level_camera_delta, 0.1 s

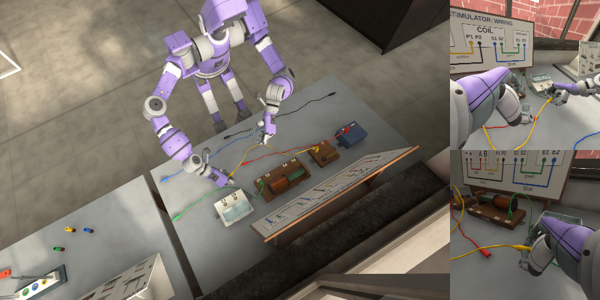R -104 1121 428, 41 85 32, 62 0 -78, 1, tips 18 34 106, 19 56 108, 7 44 68, -10 40 60. L 24 976 550, -63 74 -24, -36 0 93, 14, tips 17 -27 107, 18 -67 108, 6 -44 74, -10 -40 66. Base. Camera 1158, -10 88 45, 99 12 0

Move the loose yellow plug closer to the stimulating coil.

R479461485501509498499t501508496i501491496m500500498r500501498 L500500500t500500500i500500500m500500500r500500499 B500500500
